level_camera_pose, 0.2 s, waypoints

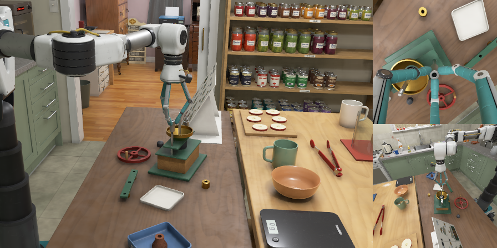R -35 491 1269, 0 100 0, -99 0 -17, 12, tips 0 -13 199, 10 6 199, -11 6 199. Base. Camera 700, 1 37 93, 100 -3 0
R491623567500600500401500483012t500500500i500500500m500500500 B500500500

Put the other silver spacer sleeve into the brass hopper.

R491629567500600500401500483000t500510497i489493496m512491495
